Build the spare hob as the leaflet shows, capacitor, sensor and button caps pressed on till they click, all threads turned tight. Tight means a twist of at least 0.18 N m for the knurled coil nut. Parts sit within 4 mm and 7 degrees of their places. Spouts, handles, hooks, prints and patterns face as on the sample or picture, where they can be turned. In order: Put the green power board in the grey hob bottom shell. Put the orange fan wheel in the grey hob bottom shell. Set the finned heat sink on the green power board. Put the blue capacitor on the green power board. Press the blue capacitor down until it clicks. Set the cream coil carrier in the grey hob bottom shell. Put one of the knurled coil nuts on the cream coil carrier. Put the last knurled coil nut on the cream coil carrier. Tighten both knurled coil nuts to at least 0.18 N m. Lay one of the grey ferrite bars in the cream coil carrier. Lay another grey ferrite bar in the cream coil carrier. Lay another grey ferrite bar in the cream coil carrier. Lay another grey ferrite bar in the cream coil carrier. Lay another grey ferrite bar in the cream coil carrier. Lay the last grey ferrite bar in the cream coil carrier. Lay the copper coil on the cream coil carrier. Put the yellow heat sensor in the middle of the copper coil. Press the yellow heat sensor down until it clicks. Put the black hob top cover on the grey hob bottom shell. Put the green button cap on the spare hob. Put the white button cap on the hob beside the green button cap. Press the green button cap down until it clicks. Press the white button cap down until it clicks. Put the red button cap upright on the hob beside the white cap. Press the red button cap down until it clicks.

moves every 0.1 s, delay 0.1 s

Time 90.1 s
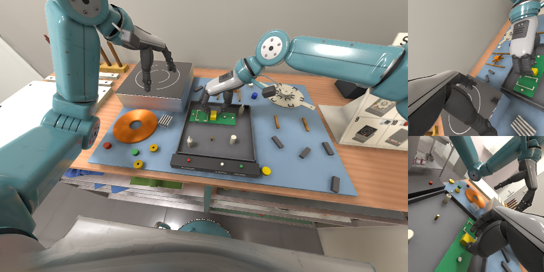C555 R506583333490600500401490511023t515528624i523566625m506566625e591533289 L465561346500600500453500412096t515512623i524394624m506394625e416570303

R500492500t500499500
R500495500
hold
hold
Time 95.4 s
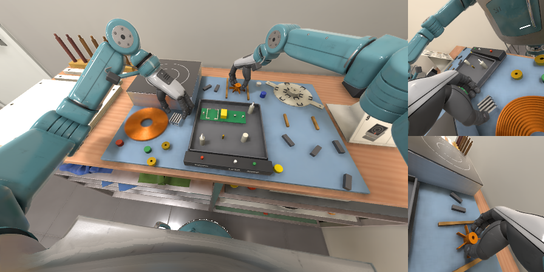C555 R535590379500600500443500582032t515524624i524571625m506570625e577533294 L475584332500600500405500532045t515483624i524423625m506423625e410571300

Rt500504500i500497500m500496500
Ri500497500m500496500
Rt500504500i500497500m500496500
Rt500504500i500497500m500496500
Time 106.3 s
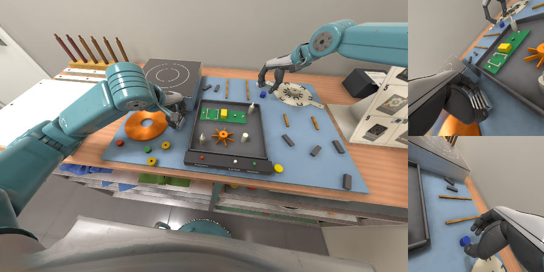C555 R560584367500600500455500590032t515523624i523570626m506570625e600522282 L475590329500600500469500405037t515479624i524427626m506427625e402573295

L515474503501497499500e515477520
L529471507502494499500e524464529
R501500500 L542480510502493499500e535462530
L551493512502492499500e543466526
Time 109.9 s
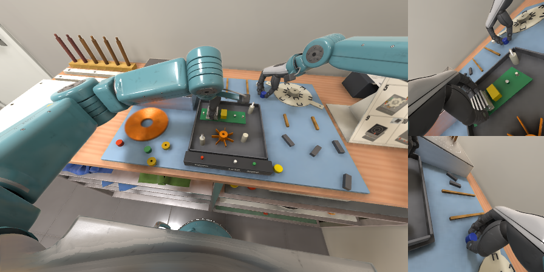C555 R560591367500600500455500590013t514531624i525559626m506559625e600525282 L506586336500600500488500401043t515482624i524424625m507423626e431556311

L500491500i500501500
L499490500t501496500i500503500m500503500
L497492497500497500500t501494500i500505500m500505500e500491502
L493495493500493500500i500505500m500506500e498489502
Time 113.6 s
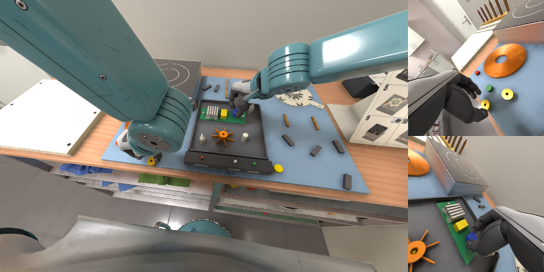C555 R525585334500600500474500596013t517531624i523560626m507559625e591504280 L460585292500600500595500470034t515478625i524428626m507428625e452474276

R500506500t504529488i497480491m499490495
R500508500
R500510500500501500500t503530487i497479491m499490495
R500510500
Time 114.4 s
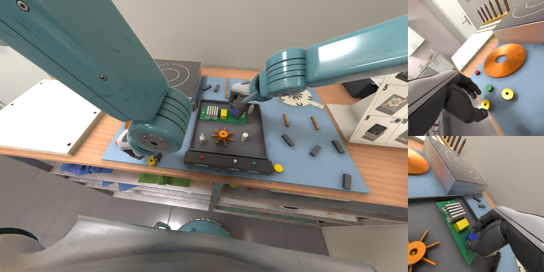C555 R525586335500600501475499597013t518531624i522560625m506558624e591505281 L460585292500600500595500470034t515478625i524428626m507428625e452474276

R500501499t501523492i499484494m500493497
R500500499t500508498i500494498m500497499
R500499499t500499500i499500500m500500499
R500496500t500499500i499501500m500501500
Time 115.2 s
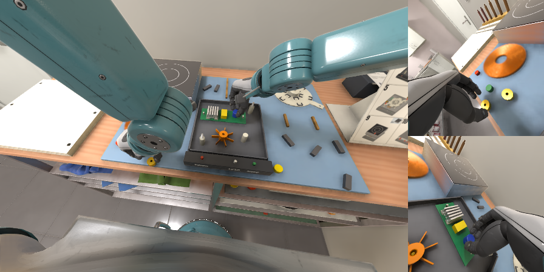C555 R525582334500600500474500597019t517528625i522563626m506561625e591503280 L460585292500600500595500470034t515478625i524428626m507428625e452474276

R497496516t498489500i501513500m500515501
R496500519i502510500
R496503518m500506500
R498505512e494503505
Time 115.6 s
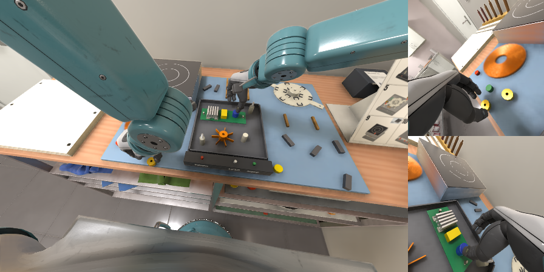C555 R524581340500600500474500597044t516517624i523577626m506576626e589504281 L460585292500600500595500470034t515478625i524428626m507428625e452474276

R500506505e496502503
R501509500e499503502
R502512499t499502500
R503515499
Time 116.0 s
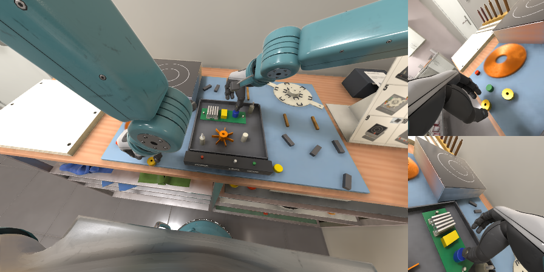C555 R524582343500600500474500597047t515515624i524578626m506577625e587505283 L460585292500600500595500470034t515478625i524428626m507428625e452474276

R503517499
R503515500
hold
hold
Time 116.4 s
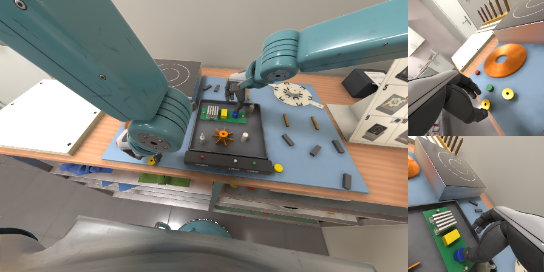C555 R524583343499600499474500597046t515516624i524578626m506577625e587505283 L460585292500600500595500470034t515478625i524428626m507428625e452474277

R502503500
R503493499
R502485500
R503480501t500498500i500501500m500502500e504489492
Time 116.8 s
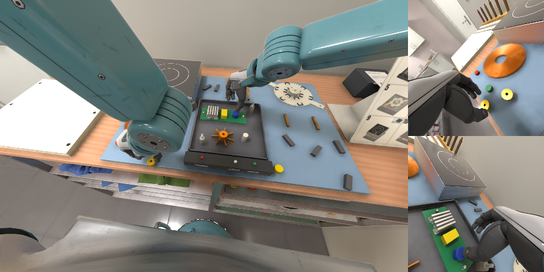C555 R524581342500600499475501597045t515517624i524578626m506577625e587505282 L460585292500600500595500470034t515478625i524428626m507428625e452474276

R516480507501499500500e510492490
R532483514e520499488
R544490518e525506488
R549496519e525510489
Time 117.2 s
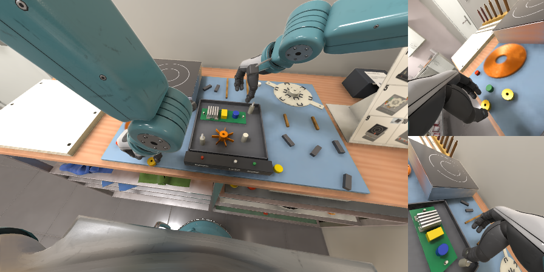C555 R533574346500600500474500596048t515515624i524578626m506579625e592503278 L460585292500600500595500470034t515478625i524428626m507428625e452474276

R550500520e524515491
R550501521e521515492
R550501521e519517493
R551500521500499500500e515516495
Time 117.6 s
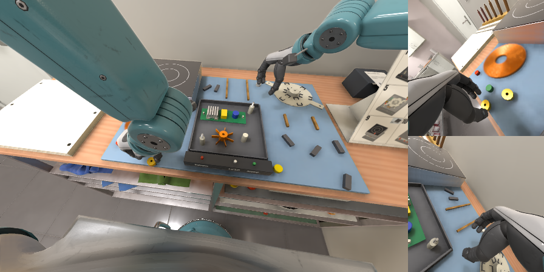C555 R555574355500600500474500596049t515515624i524578626m506579625e602508274 L460585292500600500595500470034t515478625i524428626m507428625e452474276

R551501520
R550500521
R550500521
R549502520
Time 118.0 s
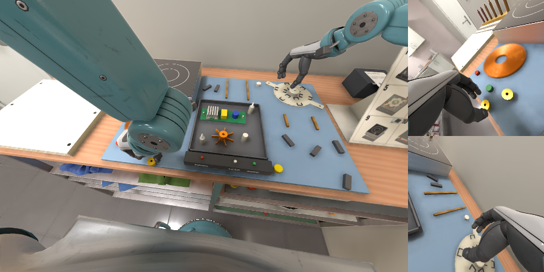C555 R576573363499600500473500596049t515515624i524578626m506579625e608516273 L460585292500600500595500470034t515478625i524428626m507428625e452474276

R542513517501499499500
R533523514
R519525508
R506520503e499508503
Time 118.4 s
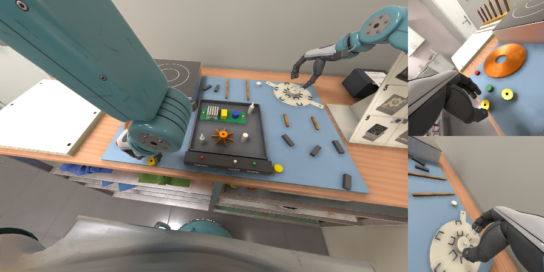C555 R593580370500600500472500596049t515515624i524578626m506579625e608525276 L460585292500600500595500470034t515478625i524428626m507428625e452474276

R500511500e499500502
Re500500501
hold
hold
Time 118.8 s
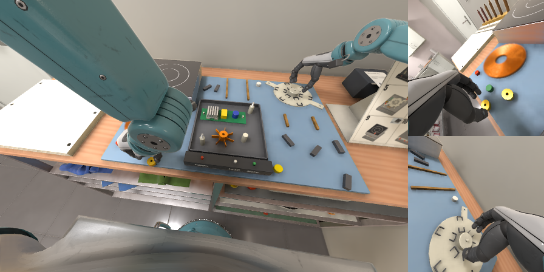C555 R593584370500600500472500596049t515515624i524578626m506579625e608527277 L460585292500600500595500470034t515478625i524428626m507428625e452474276

R499504500
R499508501
R499512501
R499513501
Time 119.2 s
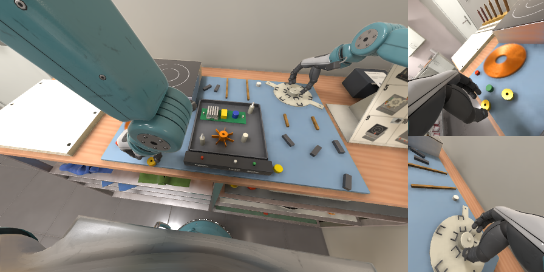C555 R593586370500600500472500596049t515515624i524578626m506579625e608528277 L460585292500600500595500470034t515478625i524428626m507428625e452474276

R499511500
R500509500t500503500i500496500m500497500
R500506500499499500500t500505500i500494500m500495500
R500503500t500505500
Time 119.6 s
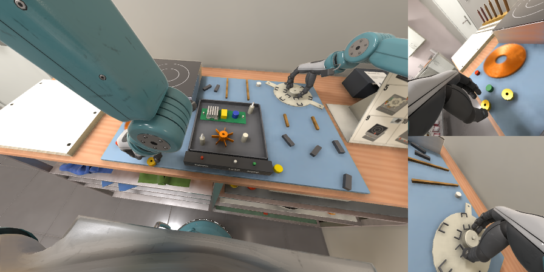C555 R593590370500600500472500596046t515516624i524577626m506578625e608530277 L460585292500600500595500470034t515478625i524428626m507428625e452474276

R500501500500500500500t500505500i500494500m500495500
Rt500504500i500494500m500501500
Rt500504500i500497500m500501500
Rt501506499i500496499m500497499
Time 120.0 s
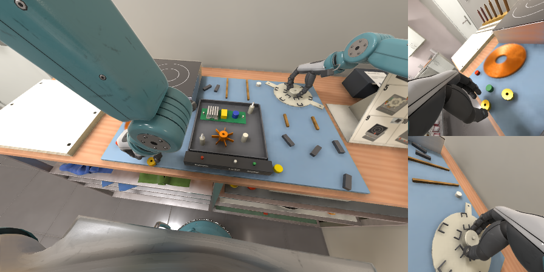C555 R593590370500600500471500596038t515519625i524571626m506575625e607531278 L460585292500600500595500470034t515478625i524428626m507428625e452474276

Rt501513497i499493498m500493498
Rt502520495i499489497m500490497
Rt501518496m500493498
Rt501518496i499487497m500493499
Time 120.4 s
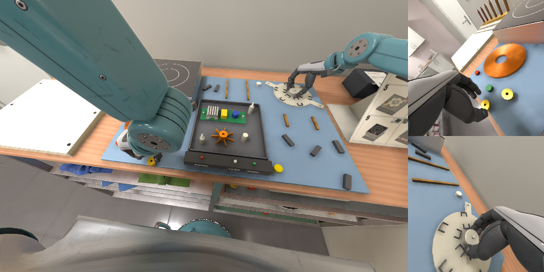C555 R593591370500600500472500596033t516523624i524571626m506570624e607531278 L460585292500600500595500470034t515478625i524428626m507428625e452474276

hold
R499497500
R499494500t501519495m500493498
R497490498500497500500t501513497i499491498m500496499
R492487495500494500500
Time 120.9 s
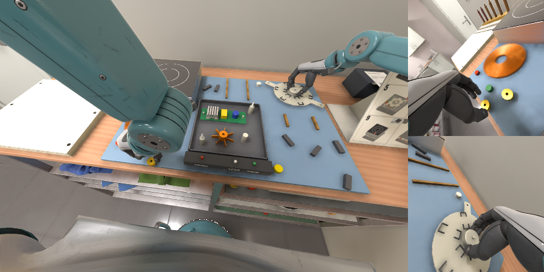C555 R593589370500600500471500596032t515522624i524570626m506570625e607530277 L460585292500600500595500470034t515478625i524428626m507428625e452474276

R485481491500490500500
R479476487500486500500t501515497m500495498e504488494
R475475484500483500500t502517496i498490498m500494498e504488493
R473477482500482500500t502519495i498489497m499493497e504491494
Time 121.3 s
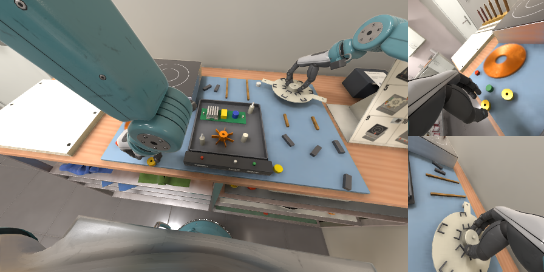C555 R586581366501600500456500590033t515522624i525570626m507570624e609527275 L460585292500600500595500470034t515478625i524428626m507428625e452474276

R471480481500482501500e503492496
R470483481500482501500
R469486480500482500500m500494498
R468488480500482500500
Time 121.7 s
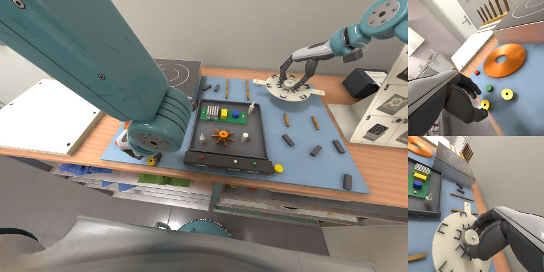C555 R573573358500600500433500575032t515522624i524570625m506569624e610523273 L460585292500600500595500470034t515478625i524428626m507428625e452474276

R467492479499482500500
R465495478499481501500
R464497478500482501500
R464499477500482500500e495497504
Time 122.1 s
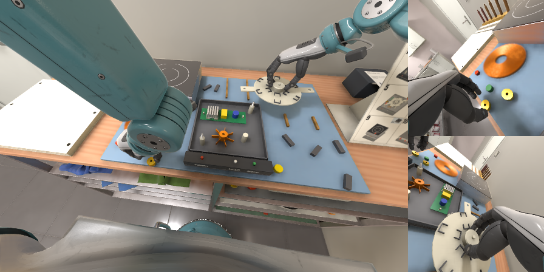C555 R559570349500600500416500554032t515522624i524570625m506569624e610523273 L460585292500600500595500470034t515478625i524428626m507428625e452474276

R464500477499482500500e493498506
R464500477499482500500e492499507
R464502477499482500500e491502509
R464502477500482501500e490500509
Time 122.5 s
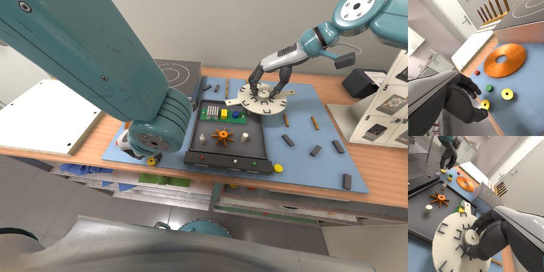C555 R543570339500600500405500530032t515522624i524570625m506569624e608522276 L460585292500600500595500470034t515478625i524428626m507428625e452475276

R463504477500482501500
R464504477500482500500
R466506478500482500500
R468506480500484500500
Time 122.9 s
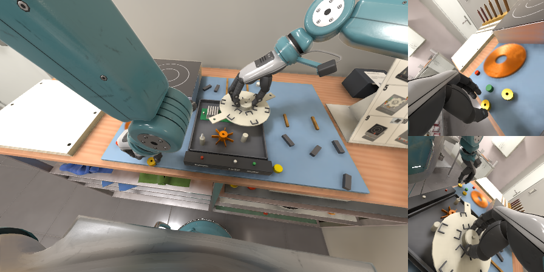C555 R528572329500600500400500503032t515522624i524570625m506569624e602523280 L460585292500600500595500470034t515478625i524428626m507428625e452474276

R475505485500488500500
R484503490500492500500
R493502495
R498500499499499501500
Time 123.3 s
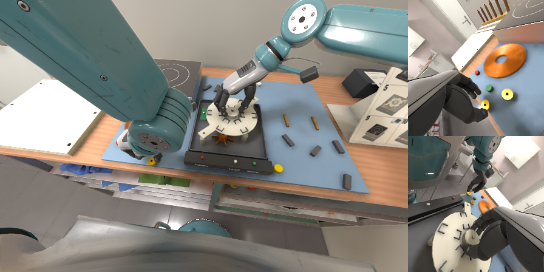C555 R519574324500600500401500487032t515522624i524570625m506570624e597525284 L460585292500600500595500470034t515478625i524428626m507428625e452474276

hold
R500499500500500500500
hold
hold
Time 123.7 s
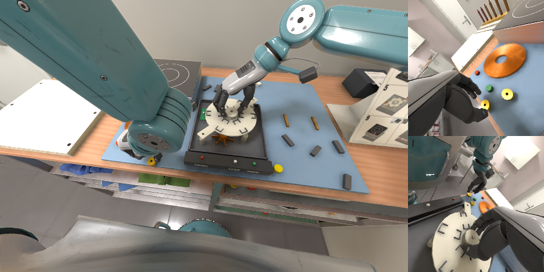C555 R518574323500600500401500487032t515522624i524570625m506570624e597525285 L460585292500600500595500470034t515478625i524428626m507428625e452474276

hold
R500501501500503500500e502497498
R500502501500505500500e502496498
R500502501500504500500e502497498
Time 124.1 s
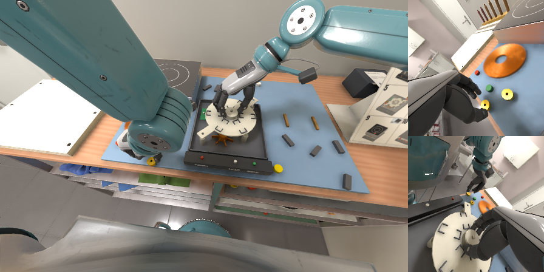C555 R518574324500600500401500490032t515522624i524570625m506570624e597524285 L460585292500600500595500470034t515478625i524428626m507428625e452474276

R500502500
R500502500
R500503500
R500504500
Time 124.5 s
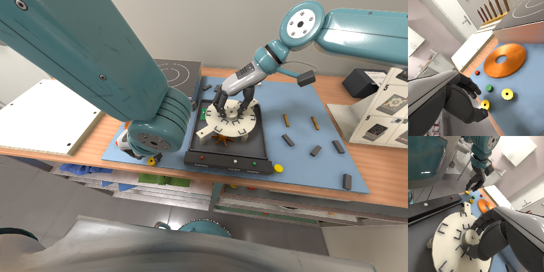C555 R518575324500600500400500492032t515522624i524570625m506570624e597524284 L460585292500600500595500470034t515478625i524428626m507428625e452474276

R500505500
R500505500
R500505500
R500506500
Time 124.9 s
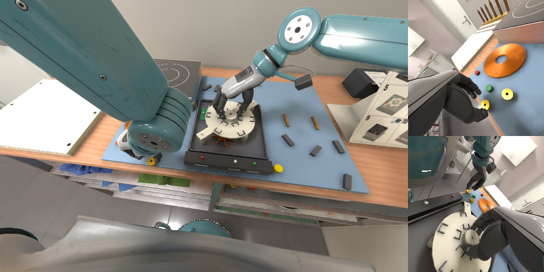C555 R518577324500600500400500492032t515522624i524570625m506570624e597525284 L460585292500600500595500470034t515478625i524428626m507428625e452474276

R500506500
R500505500
R500503500
hold
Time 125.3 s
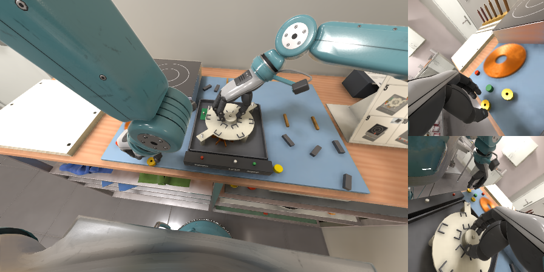C555 R518580324500600500400500492032t515522624i524570625m506570624e597526285 L460585292500600500595500470034t515478625i524428626m507428625e452474276

hold
L500504500e506500498
Rm500493498 L499508500e513501497
L500512499e520502495
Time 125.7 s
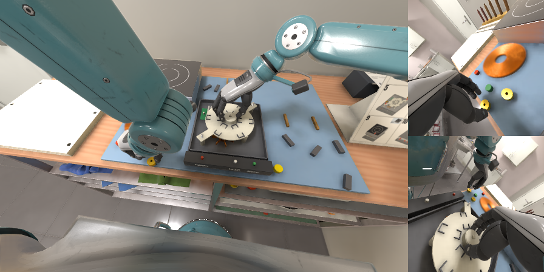C555 R518580324500600500400500492032t515522624i524570625m506570624e597526285 L460586292500600500595500470034t515478625i524428626m507428625e453474276

L500513499500501499500e523503493
L500512500e520504494
L500508500t500495500i500504500m500503500e515504497
L500505500t500493500i500506500m500505500e509503498
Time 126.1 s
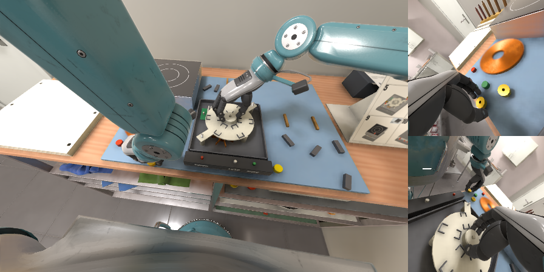C555 R518580324500600500400500492032t515522624i524570625m506570624e597526285 L460591292500600500595500469034t515478625i524428626m507428625e461476274

L500502500t500493500i500506500m500505500
L500501500t500494500i500506500m500505500
Lt500495500i500506500m500505500
Lt500500499i500502500m500505500
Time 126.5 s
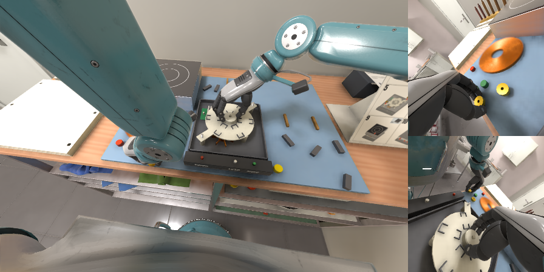C555 R518580324500600500400500492032t515522624i524570625m506570624e597526285 L460592292500600500595500469021t515471625i524435626m507434625e464476273

Lt500496499i500503499m500501500
Lt501489497i499505498m500503498
Lt502483495i499507497m499505497
R500501500t502514497i498491498m500494498 Lt501486496i499506498m499504498
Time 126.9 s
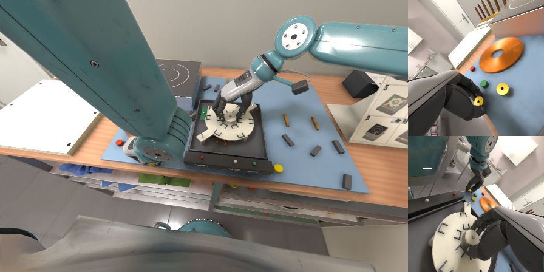C555 R518580324500600500400500492032t515522624i524570625m506570624e597527285 L460592292500600500595500469019t515470625i524437626m507436625e464476273

R500500500t501505499i499497499m500498499 Lm500505498
Rt500499500i500501500m500501500 Li499507498
R500499500t500499500i500501500
Rt500499500i500502500m500502500
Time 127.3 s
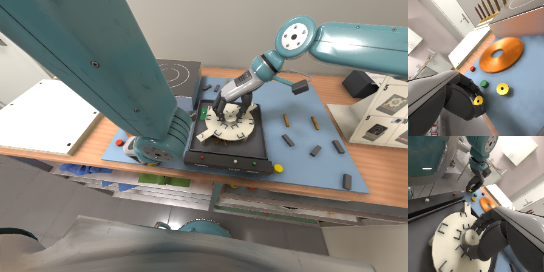C555 R518580324500600500400500492035t515521624i524571625m506571624e597527285 L460592292500600500595500469018t515469624i524436625m507435625e464476273

Rt500498500i500502500m500503500
Rt500496500i500506500m500506500
R500497500t500496500m500505501
R500494500
R500491500t500499500i500501500
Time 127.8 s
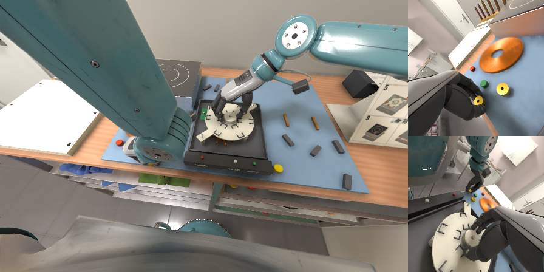C555 R518579324500600500400500492044t515517624i524576626m506576624e597526285 L460592292500600500595500469018t515469624i524436625m507435625e464476273

R501490499t500504500i500497500m500498500
R506490499500502500500t500506500i500495500m500495500 L500497500
R512490498500506500500i500495500 L501493500e489497502
R522487496500510500500t501504500m500498500e520488483 L505489502500502500500e483497505
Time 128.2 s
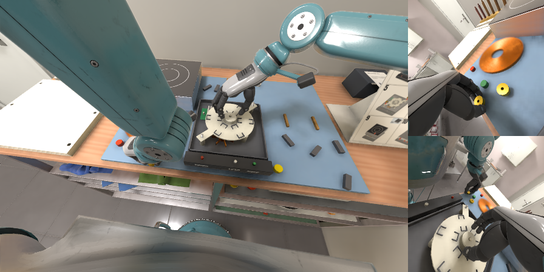C555 R519575324500600500400500493041t515519624i524575626m506575625e598525284 L460592292500600500595500469018t515469624i524436625m507435625e463476273

R531484494500514500500t500501500m500499500e527487475 L510486506500504500500e479498508
R538484493500517500500t500504499i500497499m500498499e531489469 L520479512500507500500e474500513
R541486493500518500500t500499500i500499500m500499500e530493467 L530472518500510500500e470505519
R542489493499517500500e529496465 L536471523500512500500e475510523
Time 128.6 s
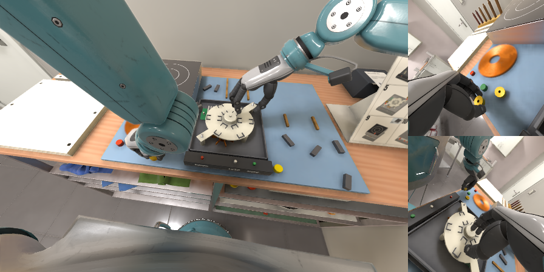C555 R531569321500600500401500513034t515523624i524572625m506572625e609520274 L465585294500600500593500464018t515469624i524436625m507435625e454475276

R543491493499517500500t500498501 L540474525500513500500t502486496i498508498m499506498e485516526
R544494493500518499500i500501500 L543479526500514500500t502485495i498509497m499507497e495522529
R545497492500518499500 L545485527500514500500t502484495e503528530
R545499492500517500500 L546491528500513500500e513527525
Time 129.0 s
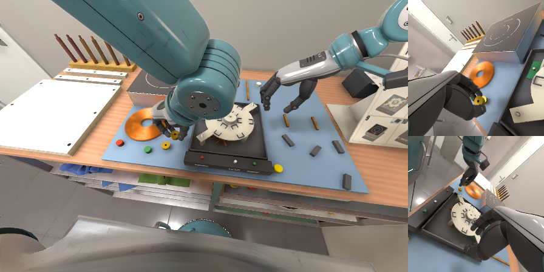C555 R550565318500600500407500538035t515522624i524571626m506572625e620520258 L481574305500600500585500447018t515469624i524436625m506436625e447481287

R545500492500517500500 L546495529500512500500e520523517
R545500492499518500500 L547497528501513500500e523526516
R545500492499518500500 L547500528501513499500e522534519
R543500493500517499500 L547502529501513499500e523539519
